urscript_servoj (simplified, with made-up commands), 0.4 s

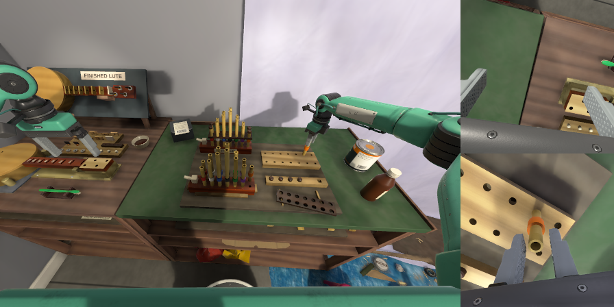R joints 95 42 -110 63 -79 77 -18, 734 -402 1025, 0 0 -100, 60 -80 0, 27. L joints 101 79 -84 110 98 -105 32, 481 467 1201, 0 0 -100, 0 100 0, 110. Torso joints 731. Base. Camera 138 0 1526, 72 0 -70, -1 -100 0
right: servoj([1.6594, 0.7298, -1.9135, 1.0949, -1.3804, 1.3443, -0.3125])
right: rq_move(192)
left: servoj([1.7653, 1.3794, -1.4670, 1.9192, 1.7086, -1.8327, 0.5603])
left: rq_move(0)
set_torso([0.731])
set_base([0.000, 0.000, 0.0000])

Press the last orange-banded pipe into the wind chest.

right: servoj([1.6598, 0.7287, -1.9135, 1.0975, -1.3806, 1.3449, -0.3089])
set_base([0.000, 0.000, -0.0003])
